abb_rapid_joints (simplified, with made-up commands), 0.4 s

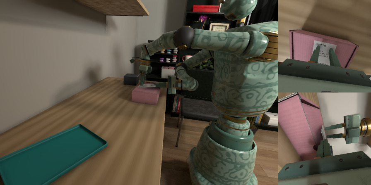R joints 67 7 -102 103 19 -130 55, 520 23 850, 99 -4 -15, 15 0 99, 0. L joints 109 3 -113 61 128 -84 77, 614 21 855, 8 0 -100, -4 -100 0, 30. Torso joints 236. Base. Camera 485 918 1109, 15 -93 -34, -98 -18 5
T_ROB_R: MoveAbsJ [67.2,7.1,-101.8,103.3,18.9,-129.8,54.5], v10, fine, tool0;
T_ROB_R: g_MoveTo 0.1;
T_ROB_L: MoveAbsJ [108.9,2.8,-113.3,60.5,127.7,-84.1,76.9], v10, fine, tool0;
T_ROB_L: g_MoveTo 30.0;
Set_torso [235.7];
Set_base [0.0,0.0,0.0];

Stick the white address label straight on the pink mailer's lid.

T_ROB_R: MoveAbsJ [67.5,7.0,-102.1,103.1,19.3,-129.7,54.8], v10, fine, tool0;
T_ROB_R: g_MoveTo 0.2;
T_ROB_L: MoveAbsJ [107.8,2.6,-114.1,60.2,126.5,-82.3,76.4], v30, fine, tool0;
Set_base [0.1,-0.1,0.0];
